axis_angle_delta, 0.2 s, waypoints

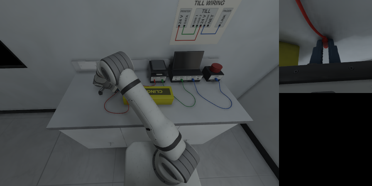R 599 308 806, 39 -43 -82, 74 67 0, 11. Base. Head -1 50. Camera 1 148 1467, 64 -2 -77, -3 -100 0

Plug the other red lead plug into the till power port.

position: 0.0 0.0 0.5; rotation: 0.99 0.12 0.10 0.1; gripper: 0.0
base: 0.0 0.0 0.0
